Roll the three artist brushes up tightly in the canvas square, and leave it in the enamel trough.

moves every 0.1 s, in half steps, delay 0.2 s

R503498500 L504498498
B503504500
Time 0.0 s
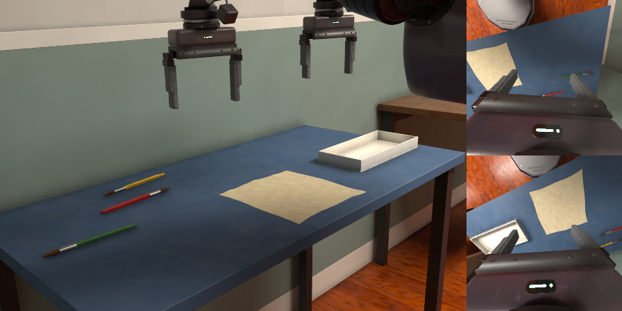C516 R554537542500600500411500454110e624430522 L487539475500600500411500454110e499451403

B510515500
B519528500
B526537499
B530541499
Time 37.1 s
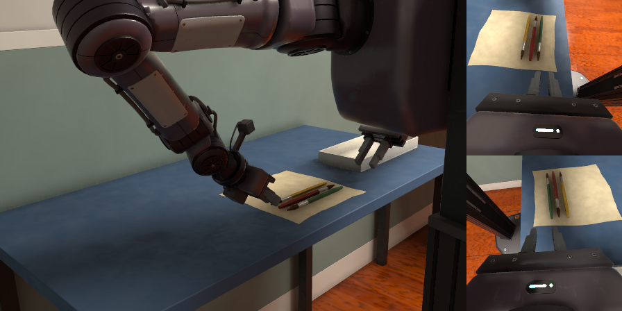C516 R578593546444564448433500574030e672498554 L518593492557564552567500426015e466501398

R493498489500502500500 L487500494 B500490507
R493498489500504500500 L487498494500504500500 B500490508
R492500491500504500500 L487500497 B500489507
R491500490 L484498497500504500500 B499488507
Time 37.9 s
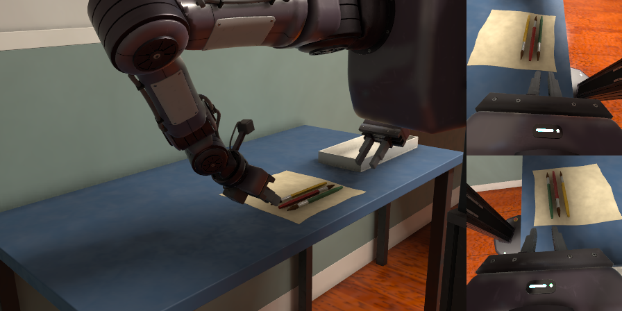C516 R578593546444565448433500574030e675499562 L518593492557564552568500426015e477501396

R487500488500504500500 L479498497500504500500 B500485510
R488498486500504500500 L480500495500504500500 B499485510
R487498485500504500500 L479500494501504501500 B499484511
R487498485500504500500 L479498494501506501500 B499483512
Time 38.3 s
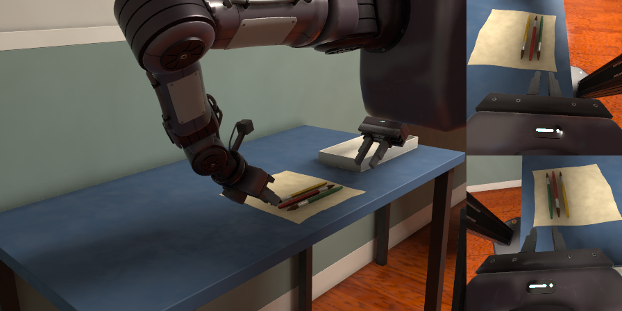C516 R578593546444565448432500574030e677500568 L518593492557564552568500426015e485501396

R486500486500506500500 L479498496500506500500 B500483512
R486500486 L477500498 B500483511
R484500487501504501500 L476500496499504501500 B499483511
R486498486501506501500 L477500494500506500500 B499483511
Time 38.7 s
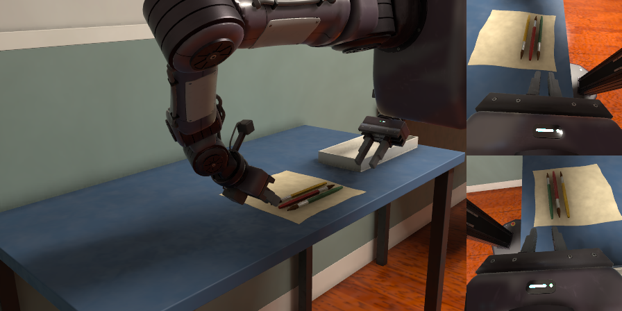C516 R578593546444565448432500574030e678501576 L518593492557564552568500426015e493501397

R487498484500506500500 L477498494500504500500 B499484512
R486498486500504500500 L480498494500504500500 B499484512
R485498487500504500500 L479500495500504500500 B499484511
R488500487500504500500 L477500496500504500500 B500483511
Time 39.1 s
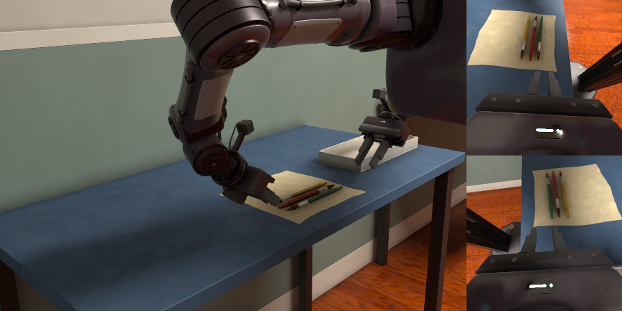C516 R578593546444565449432500574030e678502583 L518593492556564552568500426015e500501397

R488500487499504501500 L479498498500504500500 B500484511
R486498488499504501500 L480498496500504500500 B500484511
R488498486500504500500 L480498496500504500500 B499485510
R488498486501504502500 L480500496501504502500 B499486510
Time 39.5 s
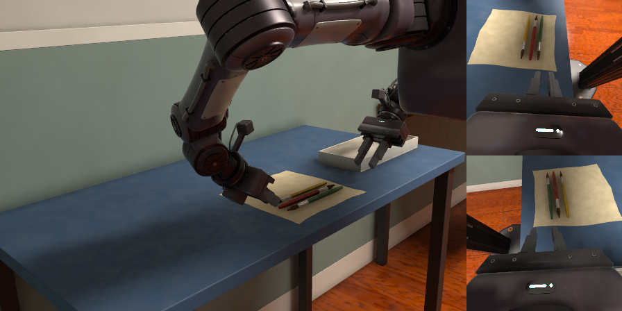C516 R578593546444564448432500574030e678503590 L518593492557564552568500427015e507502400

R490498488501504502500 L482500494500504500500 B499487509
R491500489500504500500 L483498496500504500500 B500487509
R491500489500504500500 L483498496498504501500 B500487509
R491500492500504500500 L486498499 B500488508
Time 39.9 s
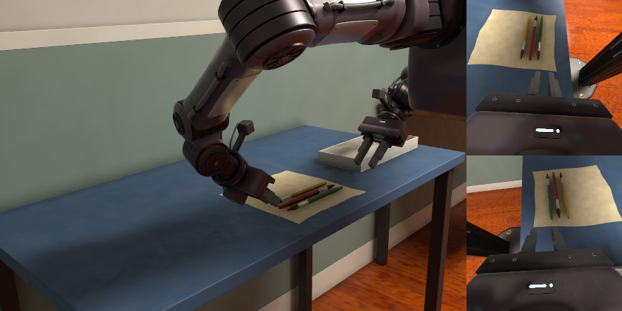C516 R578593546444564448432500574030e677504596 L518593492557564552568500426015e512502402

R492498491 L486498498500502500500 B499489507
R493498491500502500500 L488500497500504500500 B499490507
R494498492 L489500496 B500491506
R494498492500502500500 L492498496500502500500 B500492505
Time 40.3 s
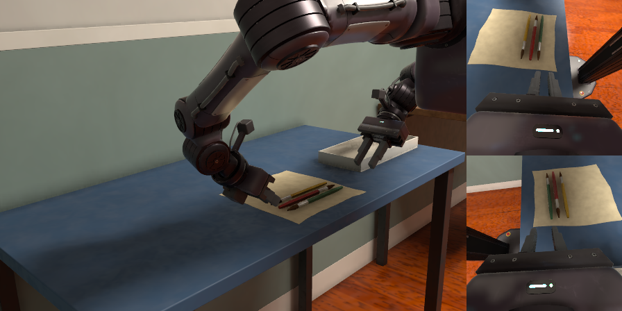C516 R578593546444565448432500573030e676505601 L518593492556564552568500426015e516503404

R495500494e490500503 L492498499501502502500 B500493505
R498500494500502500500e490498503 L493498498 B500494504
R499498496e491498502 L496498498 B500495503
R498498497 L496498498500502500500 B499497503
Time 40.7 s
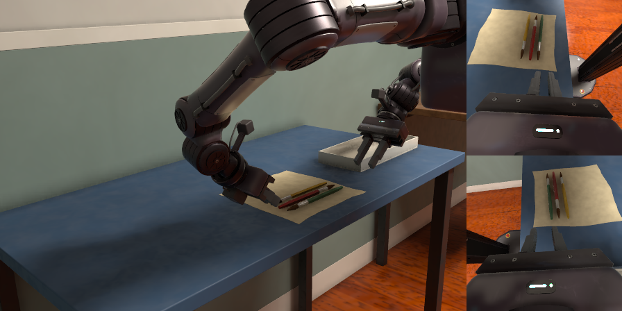C516 R578593546444565448432500573030e675505605 L518593492556564552568500426015e519503405

L499500498 B499498502
hold
R502498499501502502500
hold
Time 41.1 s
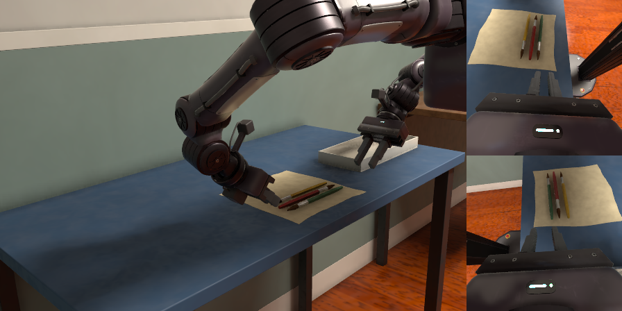C516 R578593546444565448432500573030e675505605 L518593491556564552568500426015e520503406

R503500500500500500500
hold
hold
R498504494500500500510 L509504506500500500525
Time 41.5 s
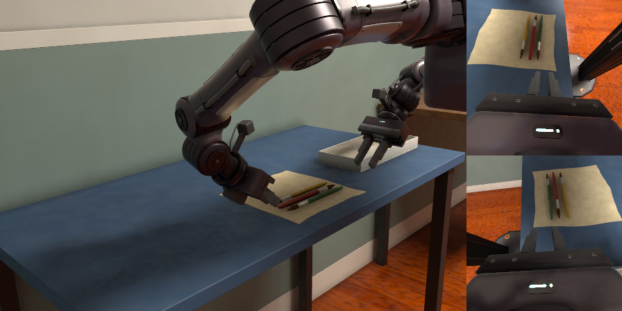C516 R578593546444565448432500574030e675505605 L518593492556564552568500426015e520503406

R490512487e487518502 L520510513
R482520479e474532502 L530518520
R475524474 L534524525
R474526472500502500500 L536526528
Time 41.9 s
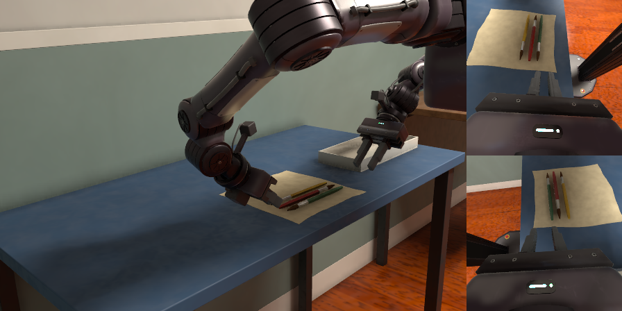C516 R575596543444565448432500574040e672508606 L521596494557564552567500426015e519503407

R476526475 L535526526
R483524480 L528524517
R490522487 L518522511
R497516492 L510516507
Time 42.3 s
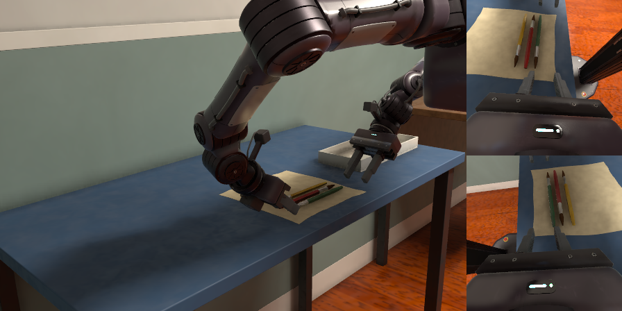C516 R570601538444565449433500574040e663514606 L527601499557564552567500426040e516505411

R498512497 L505510504
L506504501
L504502499
hold
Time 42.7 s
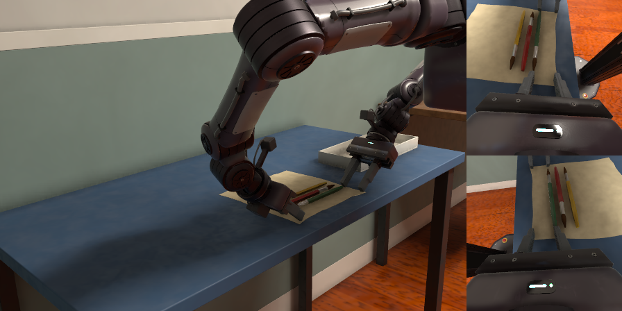C516 R568604537443565449433500574040e661516606 L529604501557564552567500426040e515506412

L502502499498502501500
hold
hold
R503502500
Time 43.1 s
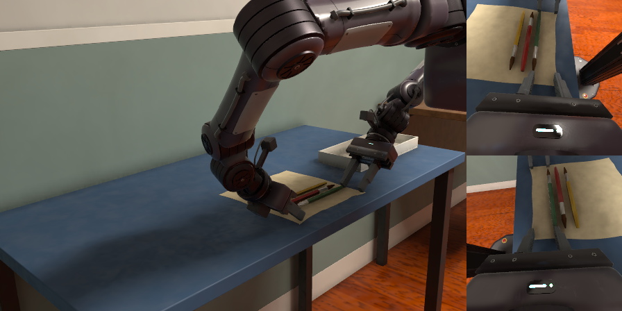C516 R568604537443564449433500574040e661516606 L529604501557564551567500426040e515506413

R503504500
R503504500500500500500
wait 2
R503504500500500500490 L502502499500500500490
R503504500500500500490 L502502499500500500490
R503504500502500499490 L502502499498500501490
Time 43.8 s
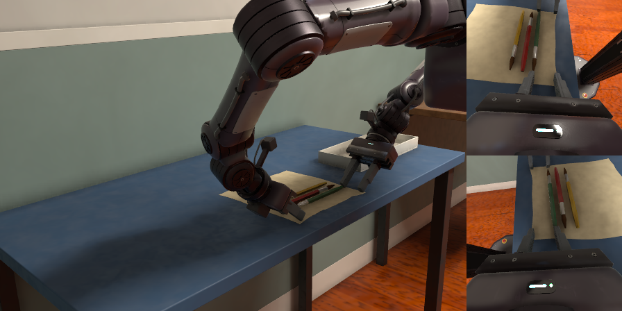C516 R568604537443564448433500574040e661516606 L529604501557564551567500426040e515506413

hold
L502502499500500500490
R503504500500500500490 L502502499500500500490
R503504500500500500490 L502502499498500501490
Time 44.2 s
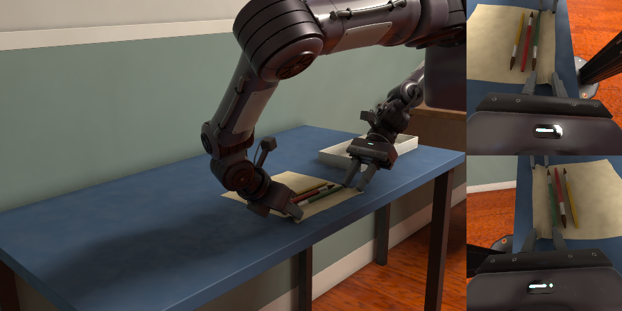C516 R568604537443564448433500574031e661516606 L529604501557564551567500426030e515506413

R504504502500500497490 L502502499500500503490
hold
R503504500502502499490 L502502499500498500490
R503504500500502500490 L502502499498498501490
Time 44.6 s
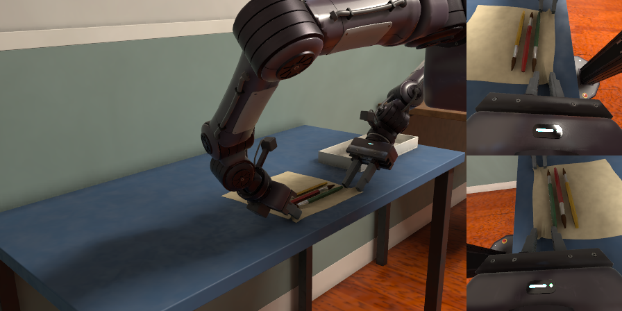C516 R568604537443564448433500574021e661516606 L529604501557564551567500426020e515506413

R504504499500500500491 L502502499498500501490
R504504499502500499494
R503504500500500497495 L500502500500500500495
R504504502 L500502500500500500495
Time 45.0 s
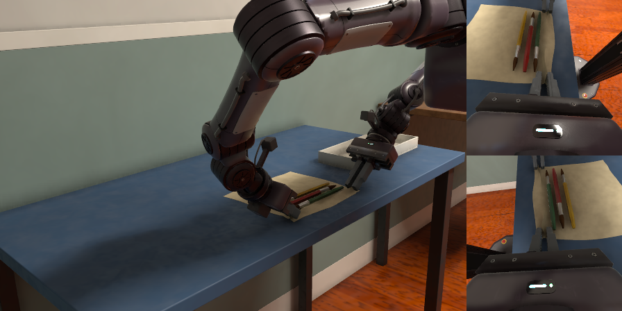C516 R568604537442564449433499574003e661517606 L529604501557564551567500426011e515506413

L500502500498500501495
hold
hold
hold
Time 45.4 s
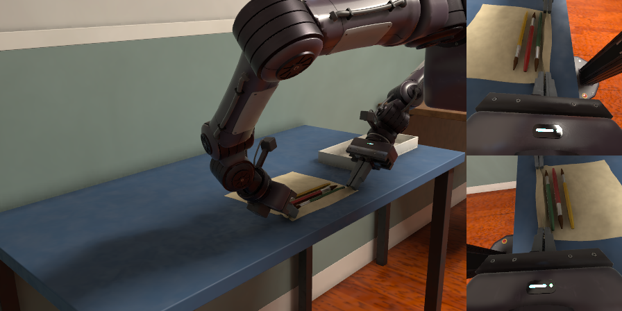C516 R568604537443564448433500574002e661516606 L529604501557564551567500426002e515506413

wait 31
R502500503498504494500 L500500500496494498500
R502496506490514487500 L497496502487486492500
R500486510481528474500 L495486506472472483500
R498474514469546458500 L491474512455454473500
R496468515460558450500 L490470513445442466500
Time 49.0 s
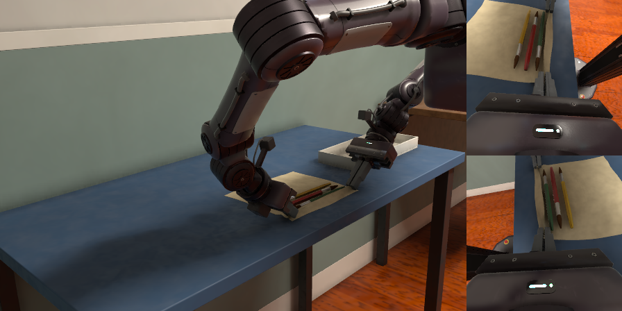C516 R568604537444565449439509579002e662516606 L528604501556565551572491431002e515506413

R495472516456566448500e498490501 L490472513444436462500
R492480516453568447500 L488480514443432460500
R491488514452570449500 L487488512443430457500
R491494514452572449500 L488492511445428456500
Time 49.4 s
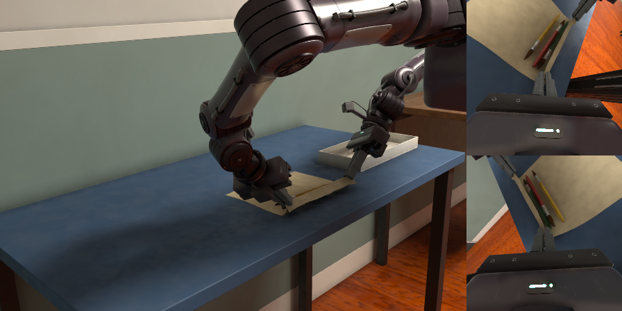C516 R566598541447571453489549586002e662514606 L526598504552571548585451480002e515505413

R492496516453572450500 L490494513446428458500
R492498516454574452500 L490498513447426459500
R492500516454574452500e493512498 L488500511447426459500
R491504514454574452500e489510498 L487502512447426459500
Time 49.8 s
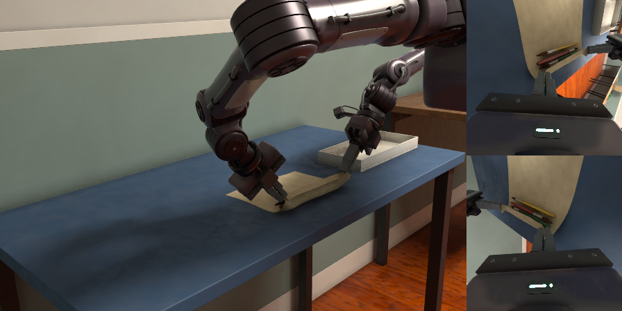C516 R564596544450573454551568553002e662517605 L523596507551573546557432546002e514506415

R489508516453576453500e490514497 L487506512447426459500
R492510516453576453500 L487510512449424458500e487502522
R492508516454576455500 L488510514449424458500
R492510513454576455500 L490508513450424460500
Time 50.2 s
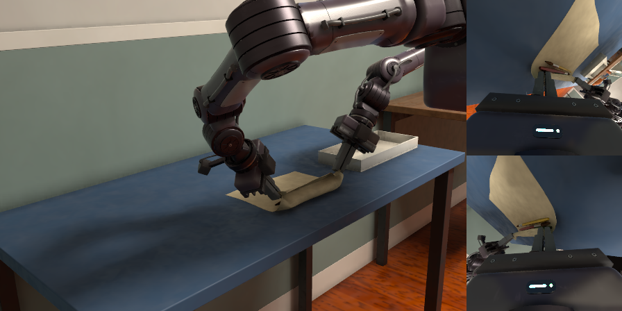C516 R561598547451575456586549489002e660520605 L520598510549575544498450587002e511507418

R493512510454576455500 L494510509449424458500
R493510508453576457500 L493510508451424457500
R496510505453576457500 L495510506453424457500
R498510507452576459500 L498508504453424457500
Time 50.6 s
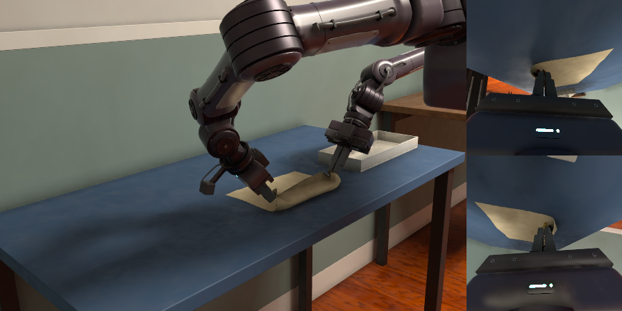C516 R559600550452577457572506431002e660526603 L518600513548576543439494579002e510509422

R499506506452576459500e502520493 L498506504452424456500
R501502504450574460500 L498504504454424455500
R498500504448574461500 L501502504455426453500e498504507
R498502504447574459500 L501500504456426451500
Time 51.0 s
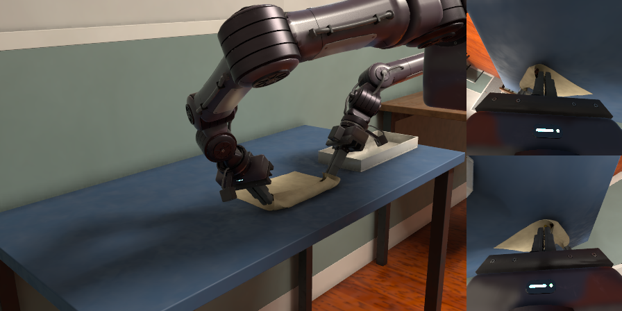C516 R557602551452576456511455411002e661531601 L516602514549576544413545519002e510511423

R498502504446574461500 L498498504456426451500
R498500504444572462500e512518489 L498498504455428449500
R499498506441570461500 L498500504455430446500
R499498506440570460500 L496500505457430445500
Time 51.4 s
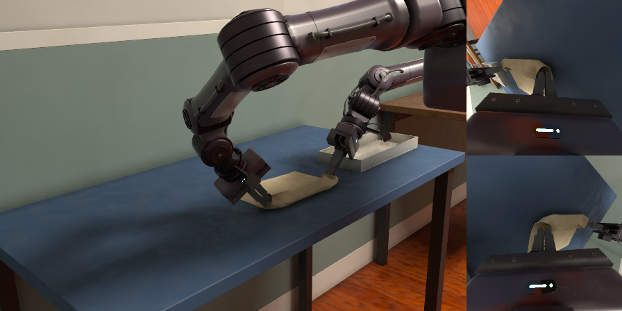C516 R557603552449573454457432440002e664536598 L516602515551573546437568463002e509512423

R499500506440568460500 L496498505454432445500
R498500504448556467500 L498498504459444451500
R500500503462540476500e508528481 L498498501471460464500
R500498503472528483500e508560457 L500500500479470476500
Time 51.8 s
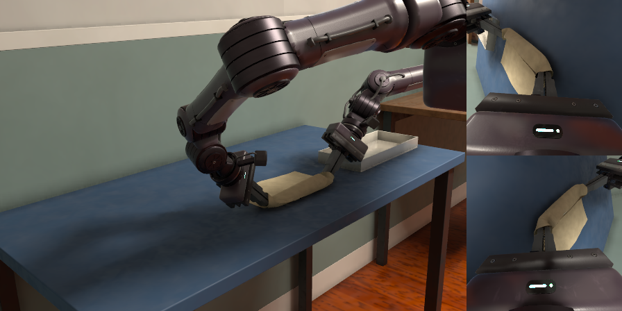C516 R556603553445567450422438503002e667541595 L515602516556567550496562422002e509515425

R498498501476524485500e503592423 L498498501482474479500
R501498502477524482500e490602400 L500498500482476479500
R501498504478524484500e475594389 L500498500482478479500
R502500506479522486500e458580384 L498500501483480480500
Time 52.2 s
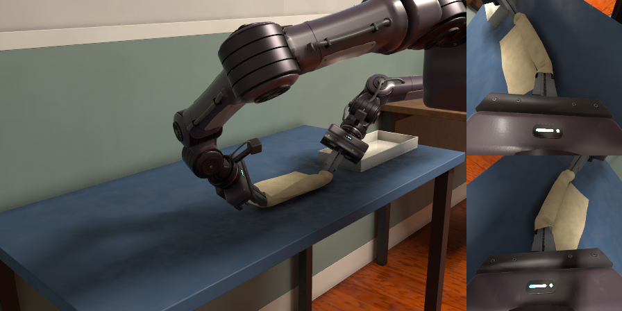C516 R555603553443564448418454534002e668558580 L514603517557564552526546415002e510516425

R504500505487514490500e463548418 L498500501489486488500e502516503
R504500502
L503498498
R505500504500500500500
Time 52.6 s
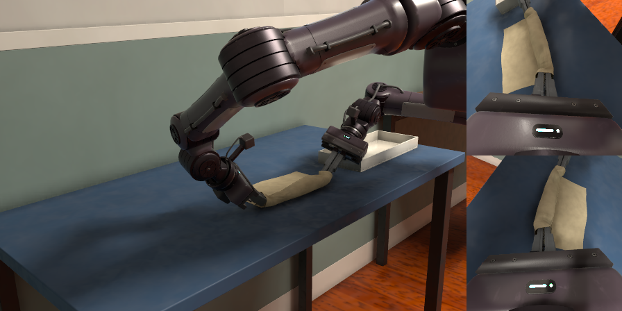C516 R555603554442562447420467549002e662569563 L514603517558562553542533415002e510518425

hold
hold
R502498503502500499512 L502498499498500501512
hold
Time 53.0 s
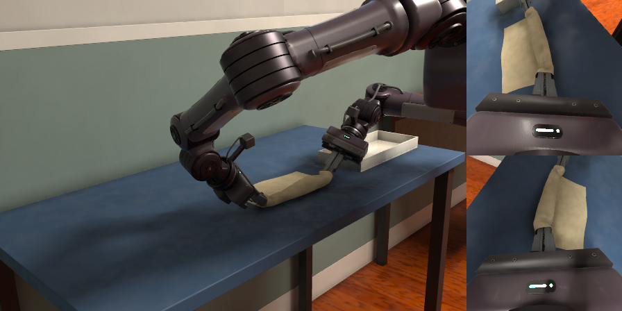C516 R555603554442562447420467549002e662569563 L514603517558562553542533415002e510518425

hold
hold
hold
hold
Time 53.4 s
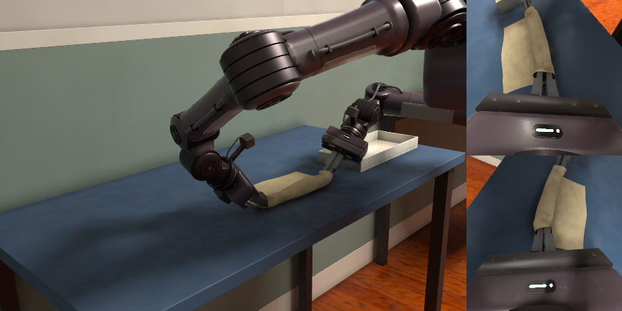C516 R555603554442562447419467549013e662569563 L514603517558562552542532415013e510518425

hold
hold
hold
hold
R504498499 L503498500
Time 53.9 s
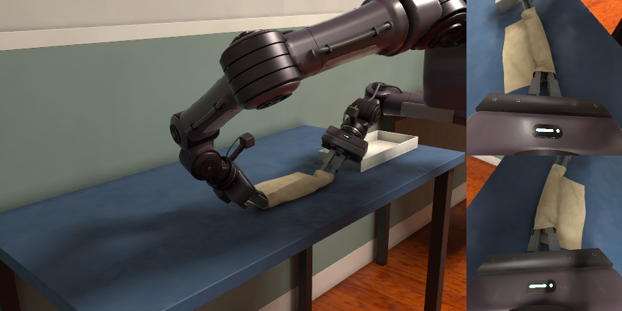C516 R555603554442563447419467549014e662569563 L514603517558562552541533415014e510518425

L504498502
hold
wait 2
R503498500498500501493 L502498499500500500493
L502498499500500500493
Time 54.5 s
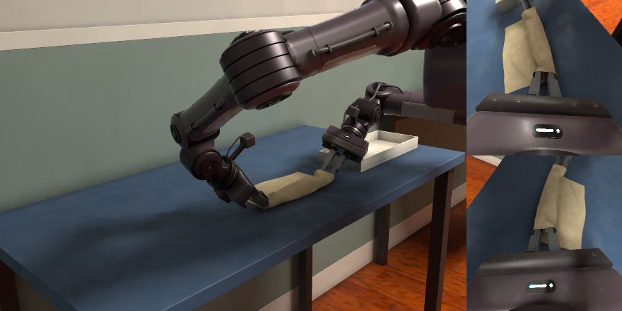C516 R555603554442563447419467549014e662569563 L514603517558562552541533415014e510518425

L503498500501500502493
hold
R502498499500500500504 L504500499500500500500
L502498499500500500505
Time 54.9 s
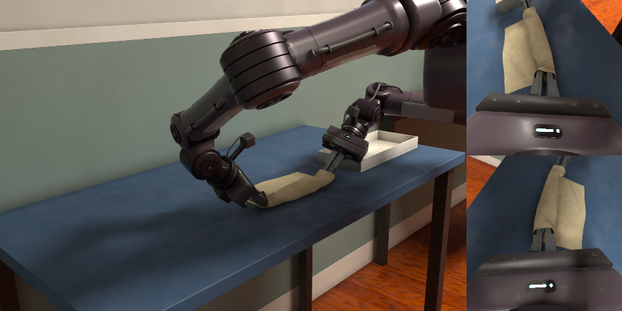C516 R555603554442562447420467549004e662569563 L514603517558562553541533415004e510518425

R504498502503500500500 L500498497501502502500
R510496507510496500500 L494494492502506509500
R518494514520486503500e507484532 L488492487504514519500
R524492519533472508500e517464562 L481492482510526533500
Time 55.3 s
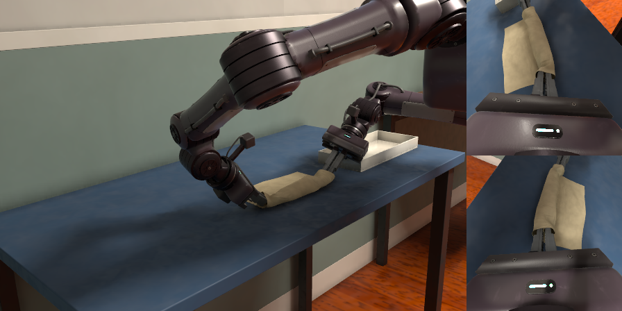C516 R556602555443565449418464545006e663569564 L513602516557564551537536414006e510518424

R526492521546458518500e523450578 L482492479521542544500
R520492513552440533500e519456563 L489492486539560548500
R511492504553428545500e515458551 L497494492550572550500
R506492501554424549500e514462542 L498492497557576550500
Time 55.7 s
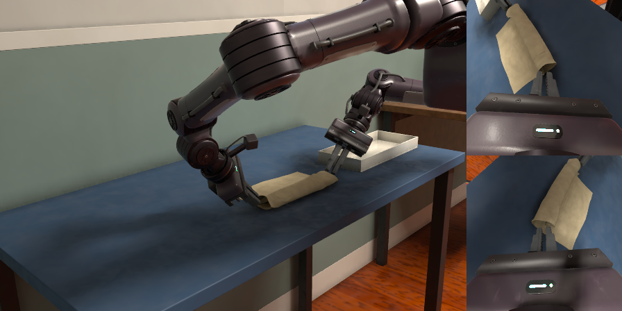C516 R560601559449572453420441497006e667560577 L509601513552572547490560420008e510514423

R506494501555424554500 L500492497559576549500
R506494501555422554500 L502494496557578550500
R506492501555422554500 L500492497558578551500
R506492501555422554500 L500492497560576550500
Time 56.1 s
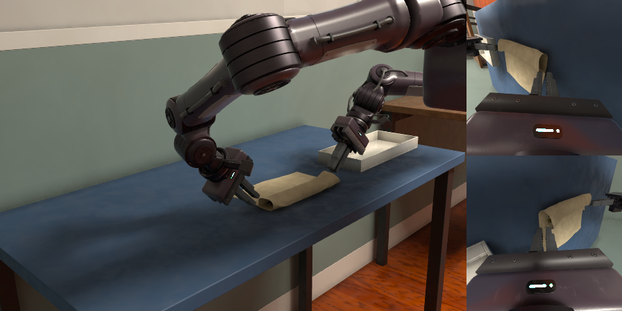C516 R561599559448571452468432434006e671554584 L509599512553571547431568475008e510513423

R507494502556424555500 L500492497561576552500
R504492502556424555500 L500492497561576552500
R506492501558424554500 L503492498561576552500
R507492502559424556500 L500492497559576553500
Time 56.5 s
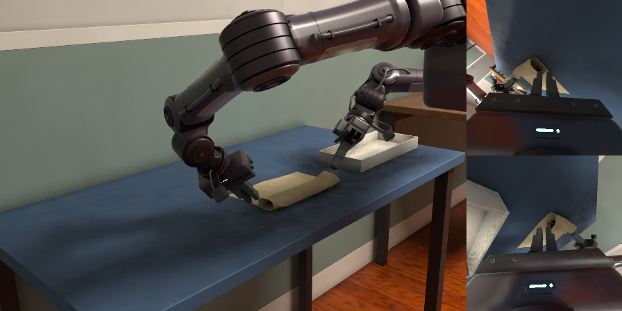C516 R562598559447569451537468413006e673549588 L508598511554569549417532546008e510511422

R506492501557424557500 L500492497559576553500
R504492502556426555500 L502492496561574552500
R506494501558426554500 L500492497561574552500
R506494501559426556500 L500494497562574553500
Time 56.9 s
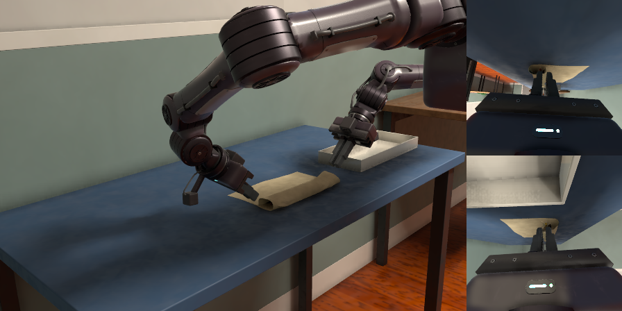C516 R562597560446568450581526448006e674545591 L508597511555567549456473586008e510510422

R506492501559426559500 L500492497562574553500
R507492502559428559500 L502492496562572553500
R506492501560428557500 L502492496562572553500e497490502
R506494501559428556500 L500492497562572553500e496488505
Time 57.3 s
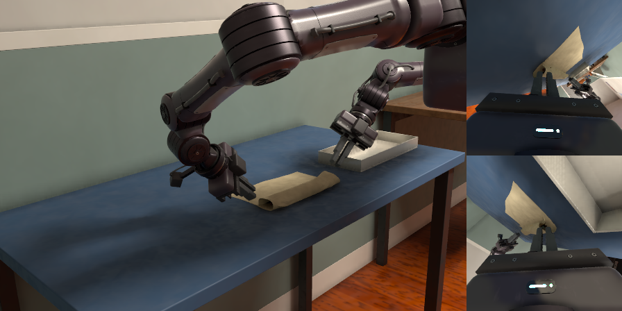C516 R563595560444566450574567506006e676540594 L508596510556566550514433573008e510509421

R506494501559428556500 L500492497563572555500
R506494501560428557500 L500494497563572555500
R506492501555434554500 L500492497557566550500
R506494501542450543500 L502494499546552538500
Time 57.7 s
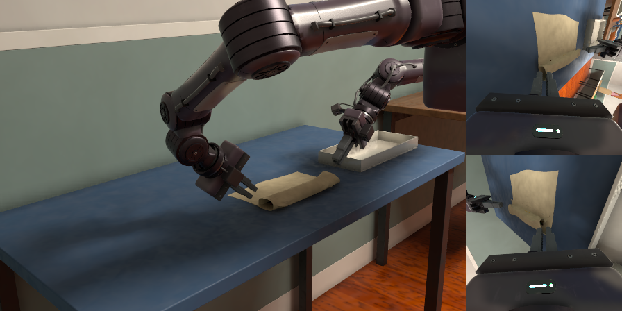C516 R564594560444565449521571567006e677536596 L507594510556565551569429514008e510507421

R504496502529468528500 L502496499531534524500
R503498500514484512500 L502498499514516512500
hold
L504498499
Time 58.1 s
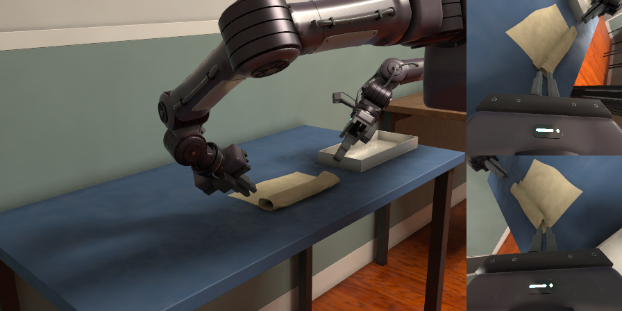C516 R564594560443565449486554583006e677534597 L507594509557564551581446478008e510507421

hold
hold
R505502496509488508540 L507502500510510510540
R504504492520476520540 L512504499522522519540
R502506489533464530540 L516506498533536530540
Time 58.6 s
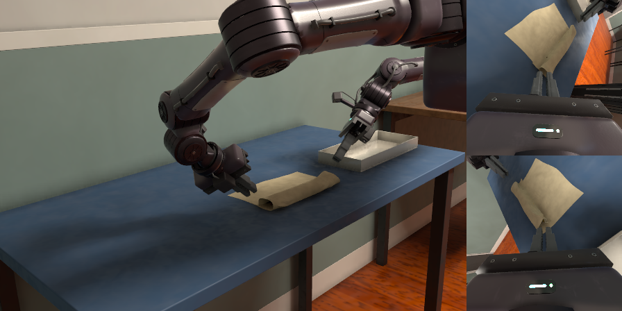C516 R564594560443565449485553583006e677534597 L507594509557564551581447477008e510507421

R504510485542454539540 L520508497542546539540
R504512485543450541538 L523512498544548539540
R501514484539456536500 L524514502539544536540
R491518482527470522500e480502503 L526518511525530524540
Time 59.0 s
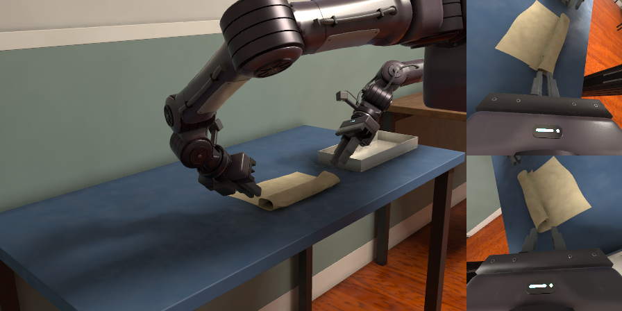C516 R564596558443564448450523583043e677533597 L511596509556564552579478442008e511507420

R484522479513486510500e471510502 L528520517513516510540
R480526480504496505500 L524524519505506504535
R483526480501498502500 L523524518
R489518486 L517518512
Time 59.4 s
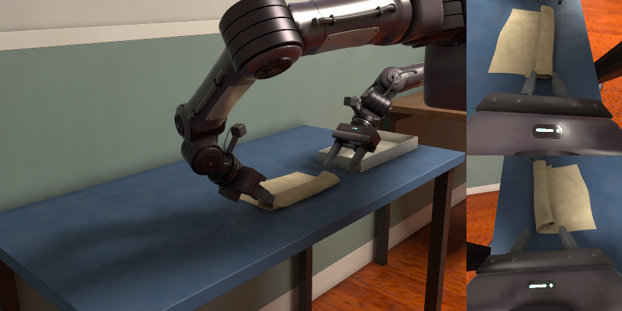C516 R561601553443564448433501574060e672536597 L517601512557564552567500426048e509508422

R496512491 L511512504
R500506497 L506506501
R503502500
hold
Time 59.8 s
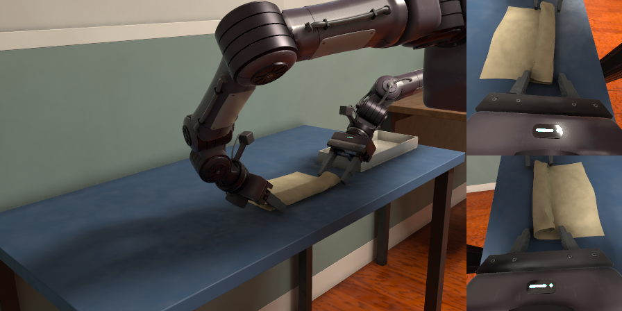C516 R559604551443564448433500574060e670538597 L519604514557564552567500426060e509510424

hold
R503502500500500500460 L502502499498500501460
R503502500500500500460 L503502498498500501460
R503502500499500498460 L503502498497500500460
R503502500499500498460
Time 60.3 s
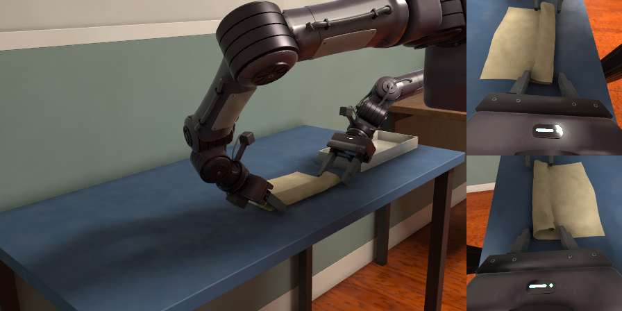C516 R559604551443564448432500574059e670538597 L519604514556564552567501426060e509510424

R503502498499500498490
R503502498500500497490 L503502498499500498460
R504502499502500499493 L503502498499500498490
R504502499500500500490 L503502498497500500490
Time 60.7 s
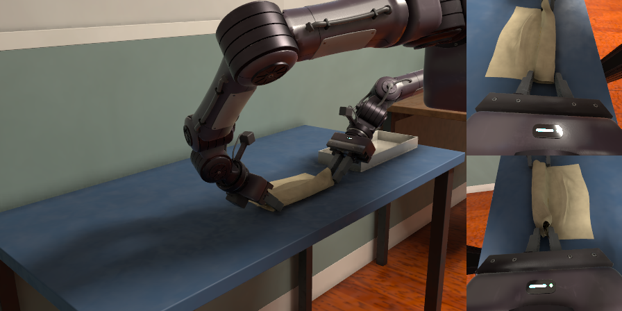C516 R559604551443564448433500574020e670538597 L519604514557564552567501426023e509510424

R503502500499500498490 L503502498497500500494
R503502500499500498490 L503504498497500500494
R503502498502500499494 L503504498498498501494
R504502499502500499495
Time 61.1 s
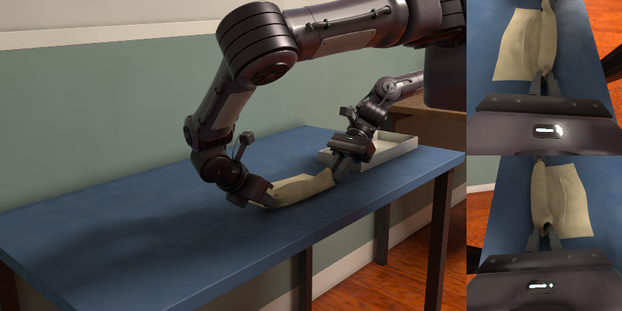C516 R559604551443564448433500574008e670538597 L519604514557564552567501426011e509510424

R503502500500500500491
R503502500499500498495
L502502496
hold
